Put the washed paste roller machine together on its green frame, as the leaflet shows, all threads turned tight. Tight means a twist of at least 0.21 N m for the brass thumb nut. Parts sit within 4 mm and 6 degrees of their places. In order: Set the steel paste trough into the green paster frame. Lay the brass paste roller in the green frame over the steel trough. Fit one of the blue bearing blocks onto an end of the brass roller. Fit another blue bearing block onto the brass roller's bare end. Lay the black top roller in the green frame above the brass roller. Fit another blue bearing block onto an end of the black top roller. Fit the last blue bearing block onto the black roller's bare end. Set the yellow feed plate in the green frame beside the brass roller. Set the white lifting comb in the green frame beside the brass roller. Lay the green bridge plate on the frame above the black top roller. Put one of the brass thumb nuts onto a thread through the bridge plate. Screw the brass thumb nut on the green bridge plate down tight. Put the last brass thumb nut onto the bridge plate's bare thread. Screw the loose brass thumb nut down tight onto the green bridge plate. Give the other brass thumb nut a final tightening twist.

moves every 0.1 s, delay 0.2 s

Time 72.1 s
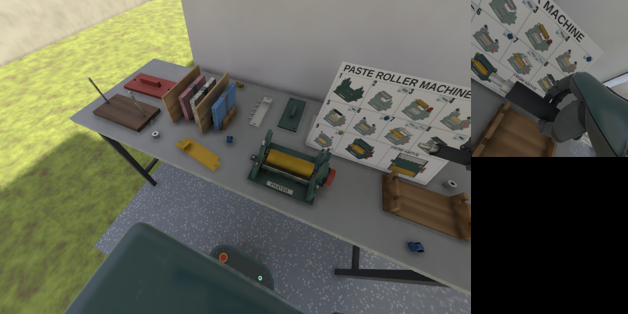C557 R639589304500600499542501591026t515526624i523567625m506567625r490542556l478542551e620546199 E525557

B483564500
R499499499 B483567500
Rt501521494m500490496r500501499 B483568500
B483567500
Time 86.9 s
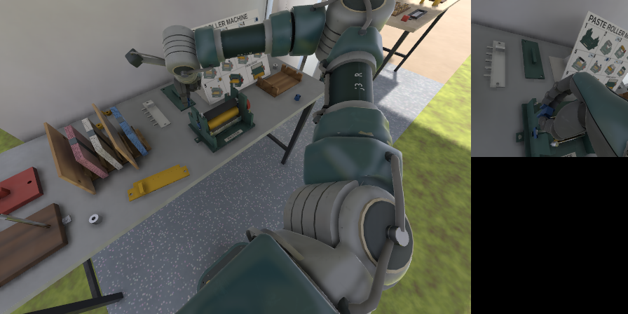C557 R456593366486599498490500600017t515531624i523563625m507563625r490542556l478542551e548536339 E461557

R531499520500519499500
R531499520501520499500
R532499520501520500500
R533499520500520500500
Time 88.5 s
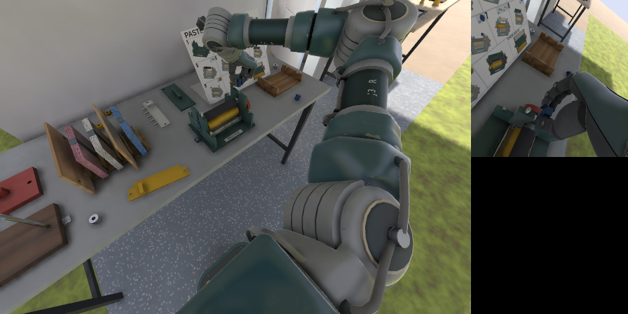C557 R499595395492599511577499564017t515531624i523563625m507563625r490542556l478542551e558539336 E461557

R499513498503502498500
R499518498
R499517498501501499500
R500515498
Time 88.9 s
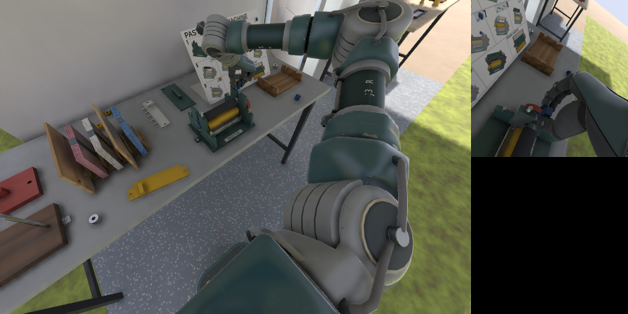C557 R499598395493599513578497563017t515531624i523563625m507563625r490542556l478542551e557540336 E461557

R500514499t501511497i500494498m499493497r500501500
R500514499
R500514499
R500511498t500506499i499497500m500497499
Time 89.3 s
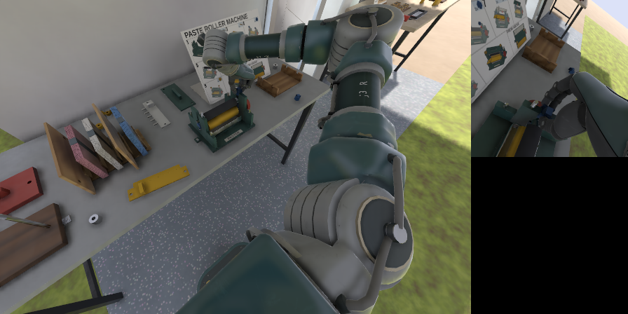C557 R499604395494599514578496562017t515531624i524563625m506563625r490543556l478542551e556542337 E461557

R500505499t500501500i499500500m501500500r500499500
Rt500499500i500501500m500501500
Rt500499500i500502500m500502500
Rt500498500i500502500m500502500
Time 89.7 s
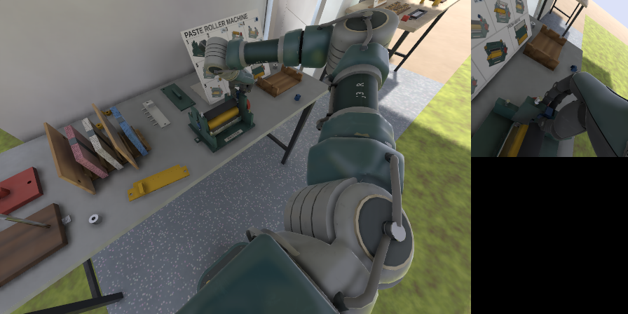C557 R499608395494599514578496562018t515530625i524563626m506563625r490543556l478542551e556543338 E461557

Rt500497500i500503500m500503500
Rt500496500i500503500m500503500
hold
Rt500497500
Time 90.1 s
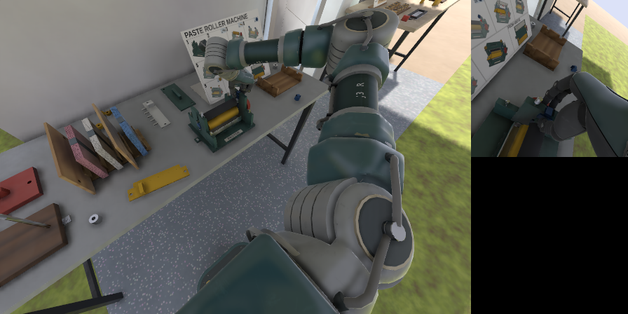C557 R499608395494599514578496562024t515528624i524566625m506567625r490542556l478542551e556543338 E461557

hold
Rt501499499
hold
Rt500501500r500500502l500499501
Rr500500504l500499503
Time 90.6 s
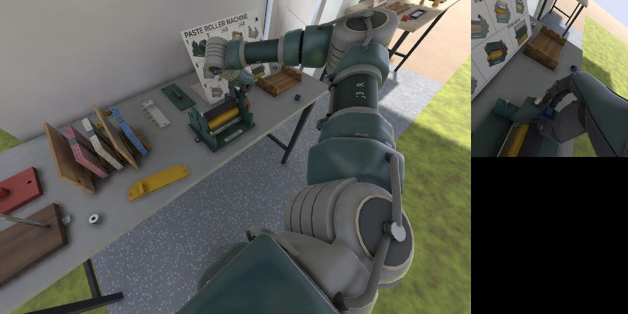C557 R499608395494599514578496562028t515525624i524568626m506568625r490542556l478542551e556543338 E461557

Rr500499503l501498506
R500497498t500498500i500502500m500502500r500498506
R500492498r500499505l500500502
R500483499r500499505l500500502
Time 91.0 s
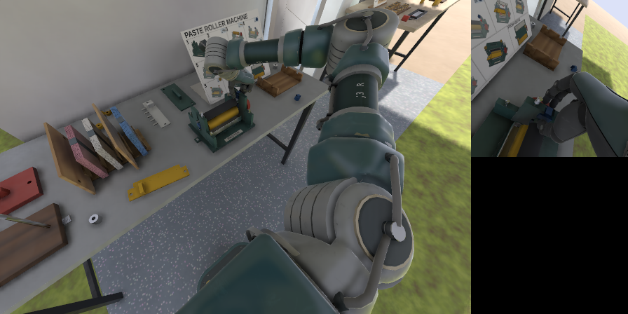C557 R499608395494599514578496562028t515525624i524568626m506568625r490541560l479540555e556543338 E461557

R500473499r500500502
R501471499500499500500r500500501l501499502
R502476500499497499500l500500502
R509487503499496499500i500501500
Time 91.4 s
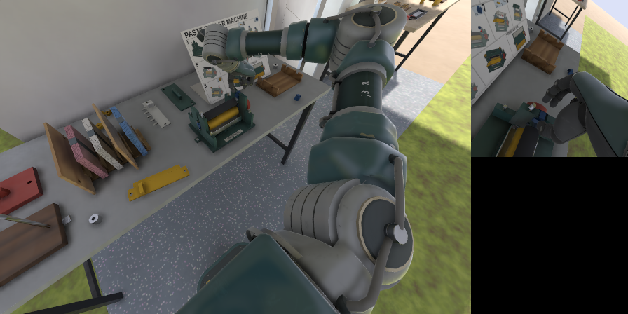C557 R499599395494599514578496563032t515523624i524570626m506570625r490540565l478539558e557541337 E461557

R519496507498495499500l500500501e514499494
R531505511498495499500
R541510516499495499500
R546514518499495499500m500501500
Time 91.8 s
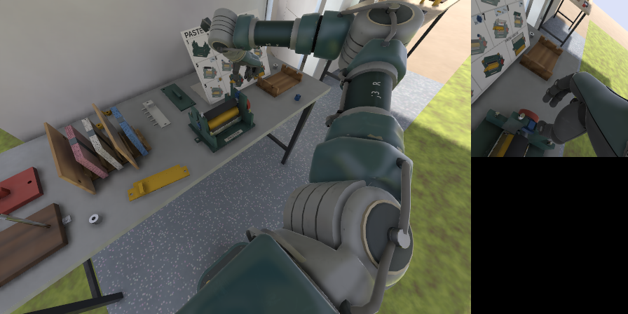C557 R505595397494599511574497568032t515523624i524570626m506570625r490540566l478539560e561540335 E461557

R545514517498495499500
R541514515498495499500
R538513514499495499500
R537512514499496499500t500499501
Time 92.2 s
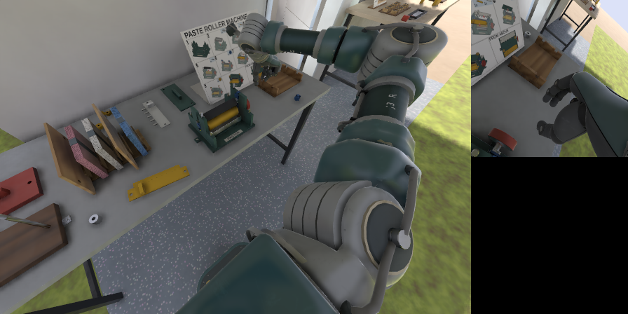C557 R523600405495600507568498573032t515523624i524571626m506571626r490540566l478539560e572545330 E461557

R537512514499496498500
R537512514499495498500t500499500
R536512514499495499500
R536512514499495499500i500501500
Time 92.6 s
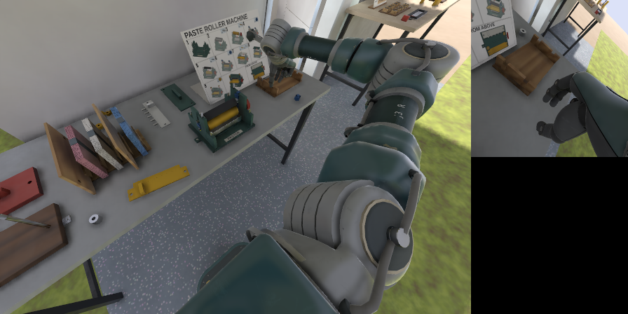C557 R539606411496600505563499577034t515522625i524571626m506571626r490540566l478539560e579550326 E461557

R536512514499495498500
R536511514499495498500
R536511514499495499500
R537512514499495499500m500501500
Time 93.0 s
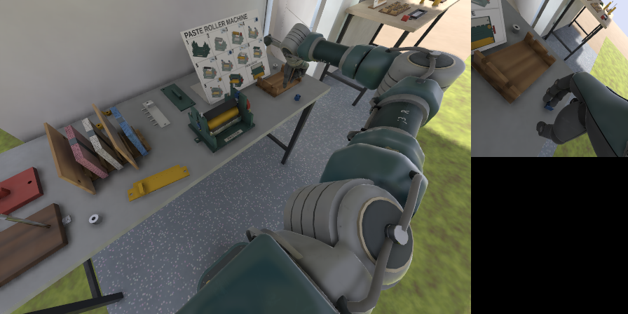C557 R553610417498600502558499581034t515522624i524571626m506571626r490540566l478539560e582553323 E461557

R537512513499496498500
R528509510500497498500
R513504504500498499500
hold
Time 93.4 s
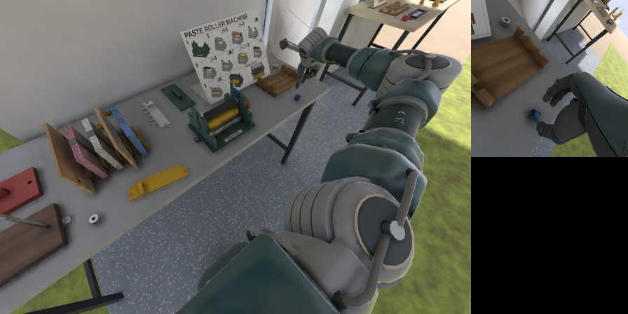C557 R570616424500600500552500586035t515522624i524572626m506572626r490540566l478539560e583554323 E461557

R499500499
hold
R499509499
R499524499
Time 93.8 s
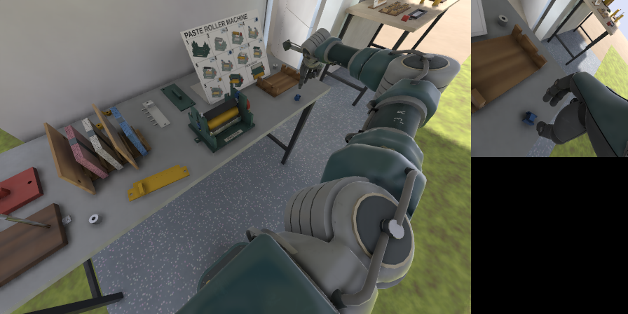C557 R572616424500600500550500586035t515522624i524572626m506572626r490540566l478539560e582554323 E461557

R500534500500501500500
R500534500
R500527499
R499518499
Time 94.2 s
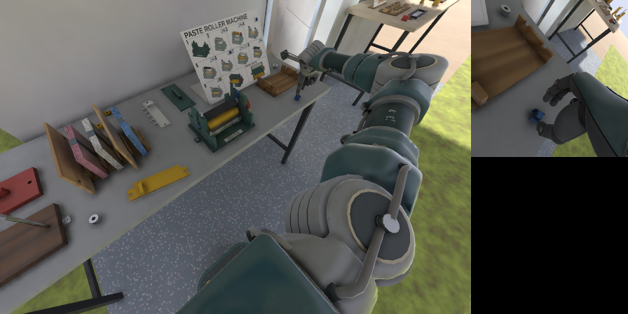C557 R572627425500600500551500586035t515522624i524572626m506572626r490540566l478539560e580555325 E461557

R499510499
R499504498
hold
hold
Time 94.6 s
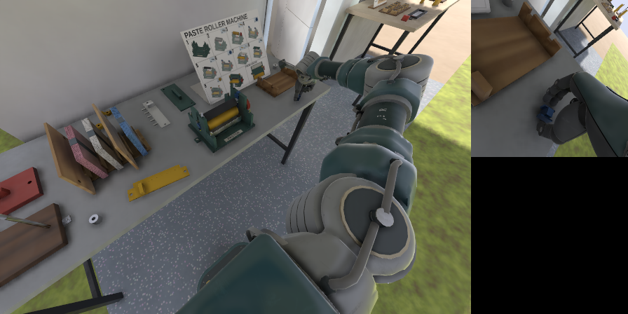C557 R572634425500600500551500586035t515522624i524572626m506572626r490540566l478539560e578556327 E461557

Rt500505500i500494500m500494500
hold
Ri500494500m500494500
Rt500504500i500494500m500494500
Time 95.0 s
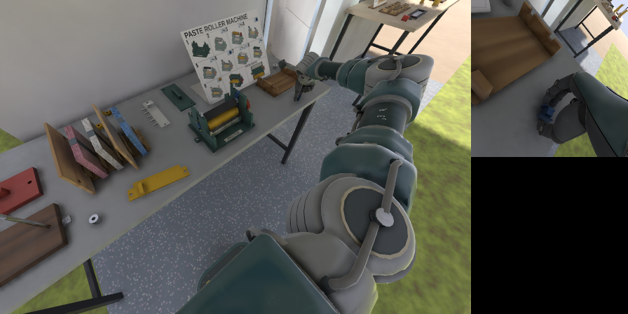C557 R572634425500600500551500586029t515525624i524568626m506569626r490540566l478539560e578556327 E461557

Rt500504500i500494500m500494500
Rt500504500i500494500m500494500
Rt500501499i500498499m500499499
Rt500506498i499497498m500498498l501500499
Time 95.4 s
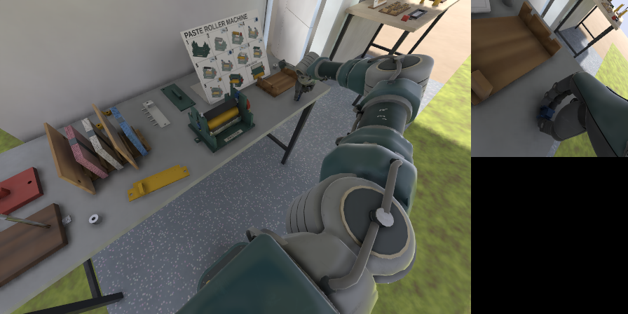C557 R572634425500600500551500586019t515528625i524562626m507562626r490540566l478539560e578556327 E461557

Rt501512497i499495498m499496498r500500497l501500497
Rt501514497m499494498
R500493499i499494499r500500497l501500497
R500480499i499493498m500493497r500500497l501500497
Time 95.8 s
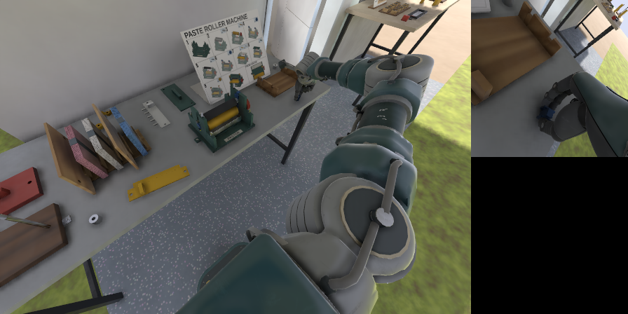C557 R572634425500600500551500586017t515529624i524561625m506561625r490540564l479539558e578556327 E461557

R499469499
R498465499501502500500r500500497l500500498
R493469496500503500500
R486474491500503500500r500501497l500501498
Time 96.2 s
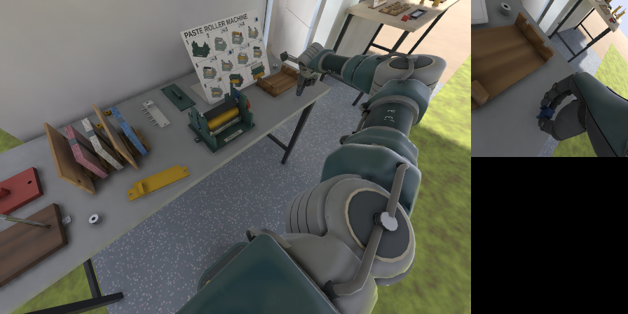C557 R572624425500600500552500586017t515529624i524561626m506561625r491540560l480539554e580556325 E461557

R475478486500503500500
R464480480500503500500
R456482476500503500500r499501499l500501499
R452483473500503500500
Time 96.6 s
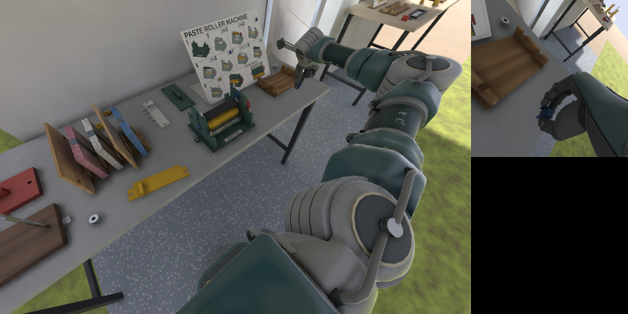C557 R564613421500600500556500583017t515529624i524561626m506561625r491541558l479540552e583554323 E461557

R452486473499503500500
R455487475499503500500r500501499l500501499
R457488477499503500500
R457488477500503500500e486489510
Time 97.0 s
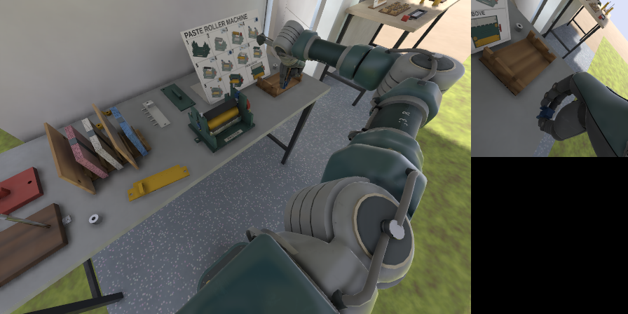C557 R545607410500600501559500581017t515529624i524561626m506561625r490541557l479541552e583554323 E461557

R458489477500503500500
R458488476499503500500
R458488476499503500500
R458488477500503501500
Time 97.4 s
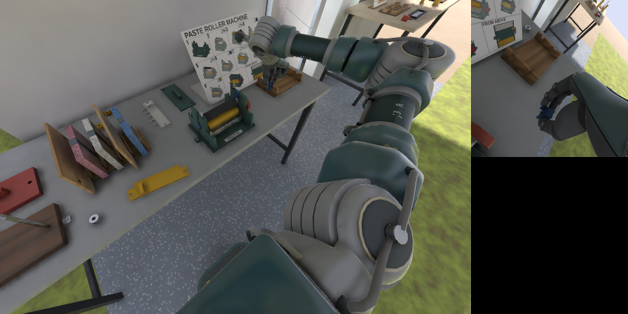C557 R528601400500600501563499578017t515529624i524561626m506561625r490542556l478542551e578550327 E461557

R458488477500503501500
R458488477499503500500
R458488477499503500500
R459488476500503500500e469487512
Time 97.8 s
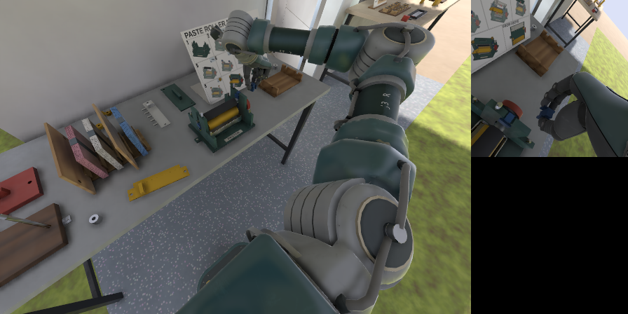C557 R510596391500600501566500575017t515529624i524561626m506561625r490542556l478542551e569546332 E461557

R459488476500503500500e469485510
R458487476500503500500e466484509
R457488476499503500500e461479507
R455488475499503500500e458471503
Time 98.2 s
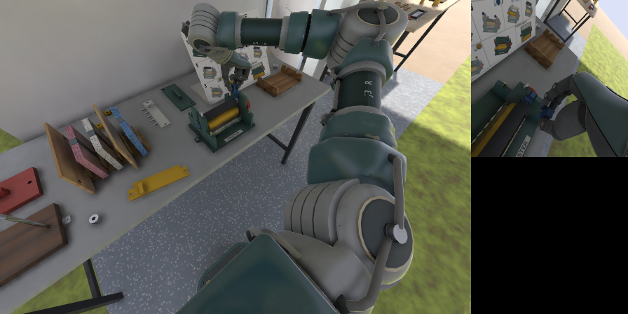C557 R493591381500600501570500572017t515529624i524561626m506561625r490542556l478542551e556540337 E461557

R456490475500503500500e457468499
R459493476500503500500e459474497
R465500480500503501500e464487499
R471507484500503501500
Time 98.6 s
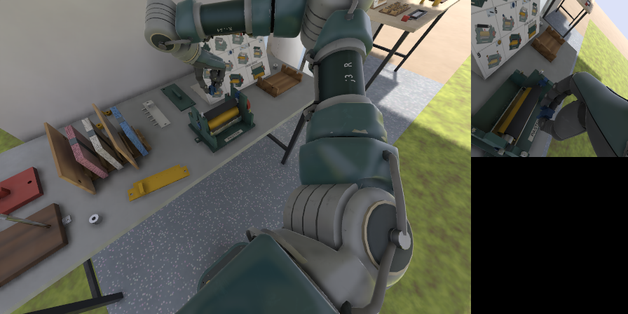C557 R476586372500600500572500569017t515529624i524561626m506561625r490542556l478542551e539530339 E461557

R480516488500503500500t502513496i498493498m500494498r500501500
R488523492500503500500
R494522495
R498512497500501500500
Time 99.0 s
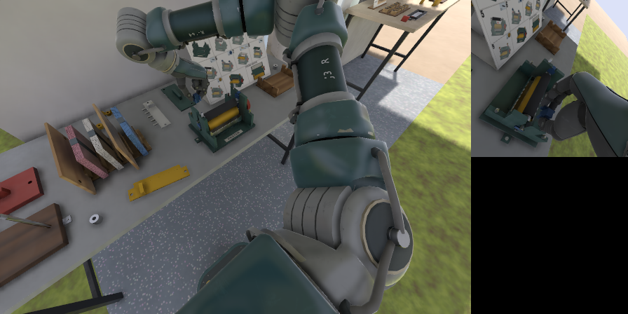C557 R463590365500600500576500565017t515530624i524561626m507561625r490543556l478542551e525527339 E461557

R499503498
hold
hold
R501508499501500501500
R503516498
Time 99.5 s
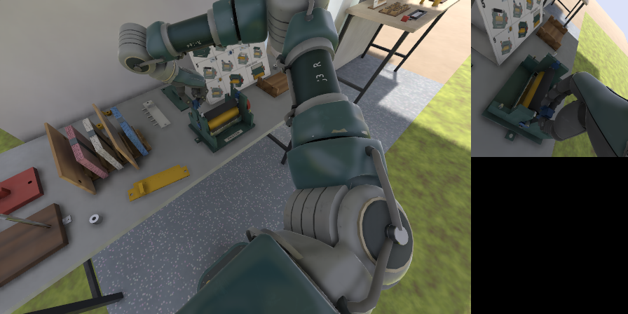C557 R462595365500600500577500564017t516530624i523561626m507561625r490543556l478542551e523530340 E461557

R503518498501500500500
R500515498
R499514498
R500515499
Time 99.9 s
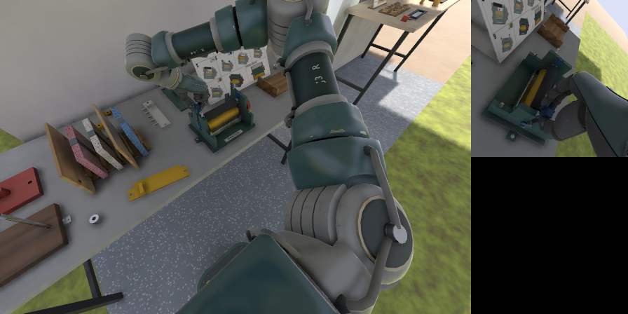C557 R463600365500600501577500564017t516530624i523561626m507561625r490543556l478542551e523532340 E461557

R500515499
R500513498t500509497i499494498m499496498
R499508498t500503499i500498499m500498499
Rt500499500i500501500m500501500
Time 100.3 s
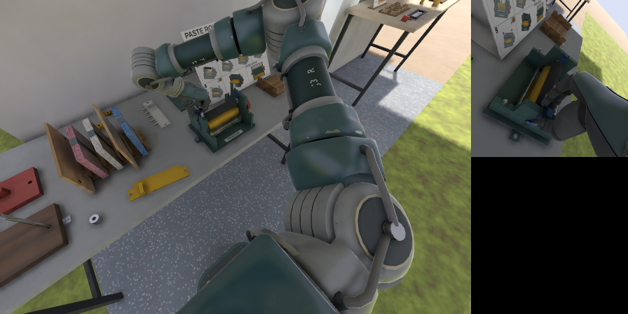C557 R463606365500600502577499564017t516530624i523561626m507561626r490543556l478542551e522535341 E461557

Ri500502500m500501500
Rt500498500i500502500m500502500
Rt500498500i500502500m500502500
Rt500496500i500505500m500506500r500499501l500499501
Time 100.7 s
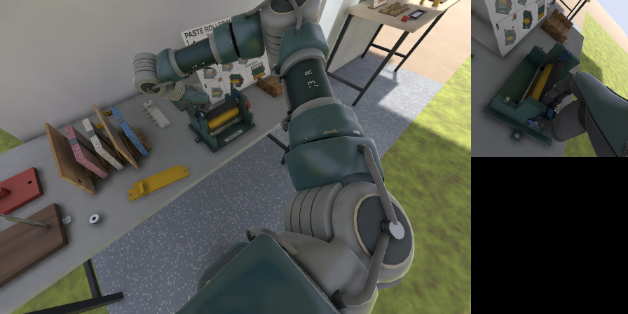C557 R463608365500600502577499564020t515528624i524563626m507563626r490543556l478542551e522536341 E461557

Rt500498500i500505500m500505500r500498504
Rl501498505
Rr500499507l500499504
hold
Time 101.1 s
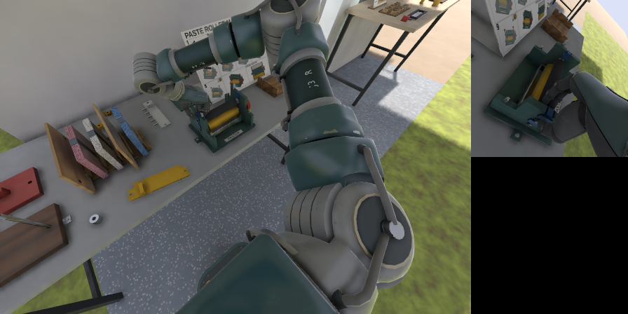C557 R463608365500600502577499564028t515525624i524567626m507568626r490542558l478541552e522536341 E461557

Rr500500504l500500502
Rr500500502
Rl501500502
hold
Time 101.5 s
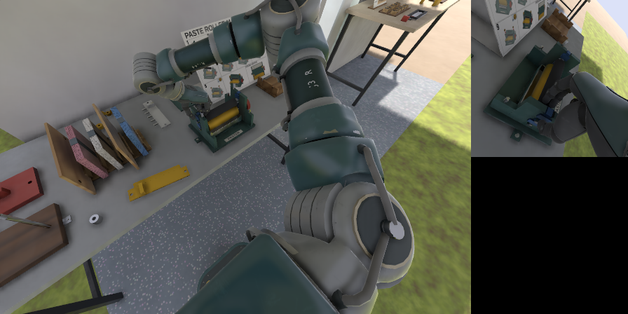C557 R463608365500600502577499564029t515525624i524569626m507569626r490541565l478540556e522536341 E461557

Rt500499501i500501500m500501500l500500502
R500495499
R500488499t500499500
R500477499
R500469498l501499501
R499467498500501500500e502482494
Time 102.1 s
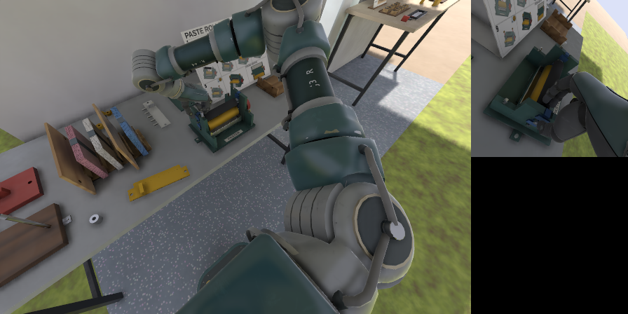C557 R463605365500600502577499564031t515524625i524570626m507570626r490540566l478540559e522535341 E461557

R498472496500502500500
R493482491500502500500e492485494
R488493484500503500500t500501500e485486494
R482503475500503499500e477491495
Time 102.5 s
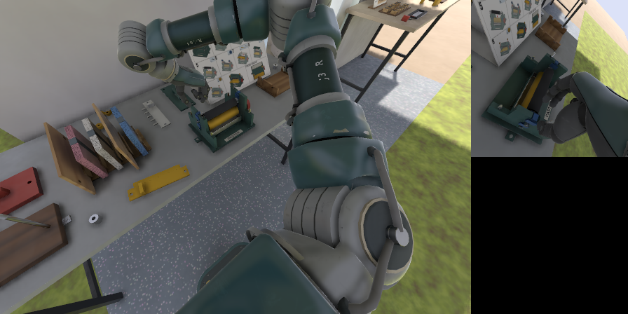C557 R463592364499600502578500563031t515524624i524570626m507570626r490540566l479539560e523528339 E461557

R476510468500503499500e472499496
R472516462500503500500e467504496
R470518460500503500500i500499500m500499500e464501492
R472518462499503500500e464500490
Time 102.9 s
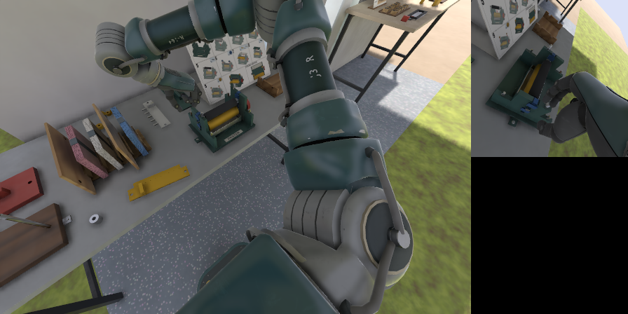C557 R455593355500600502580499560031t515524624i524570626m507570626r490540566l479539560e514525337 E461557

R474517465499503500500e467505491
R476516467
R476516467500502500500t500501500
R476516467500503501500
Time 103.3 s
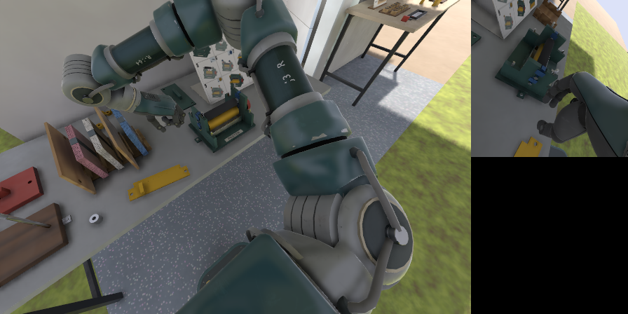C557 R444600340500600501583499556030t515524624i524569626m507569626r490540566l479539560e499526333 E461557

R476516467499503501500
R476516468499503500500
R475516468500503500500i500499500m500499500
R475516467500503500500
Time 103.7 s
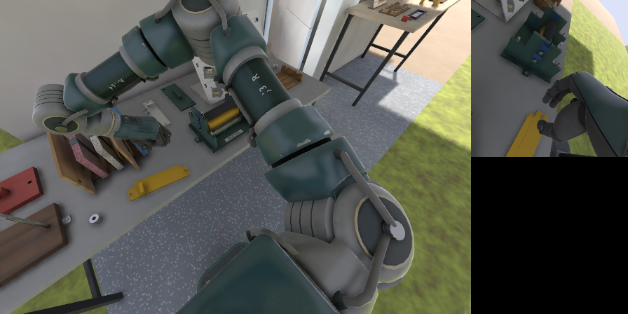C557 R435606328500600501585500553029t515525624i524569626m507569626r490540566l479539560e486531329 E461557

R476516467500502501500
R476516467499502501500
R478515470499503500500e476523484
R486510481500502500500e486519491
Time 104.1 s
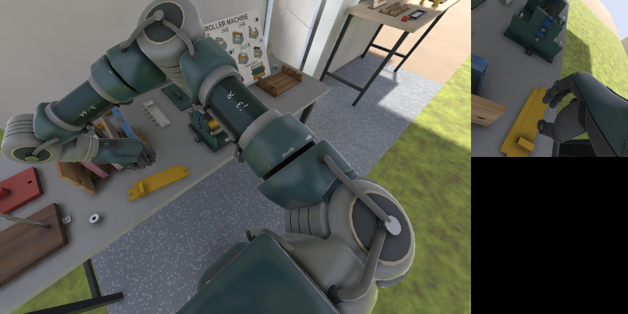C557 R423613313500600501587500549028t515525624i524568626m507568626r490540566l479539560e473537322 E461557

hold
R500500499
hold
R501503499
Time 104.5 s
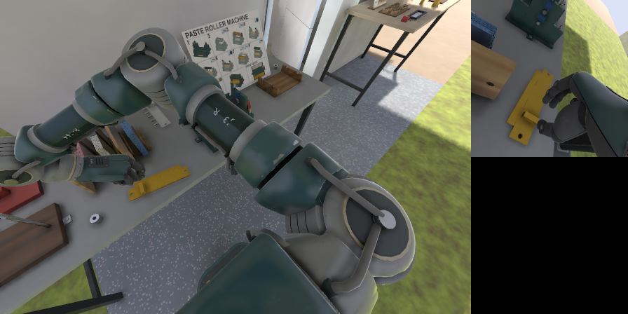C557 R417617305500600500588500547028t515525624i524568626m507568626r490540566l479539560e467544317 E461557

R502518499e501518504
R502533499e501538506
R502538499
R501533499
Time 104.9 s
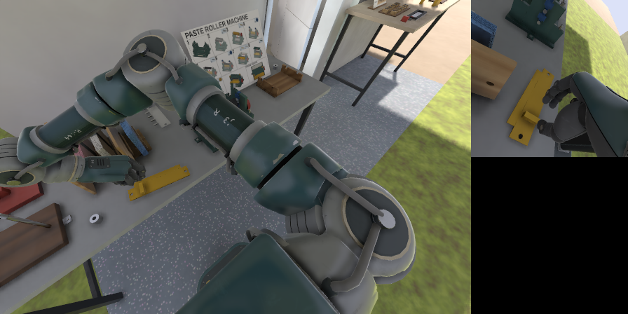C557 R417620305500600500588500547028t515525624i524568626m507568626r490540566l479539560e467547318 E461557

R500524499e504533502
R501516499e505532503
R501509500
hold
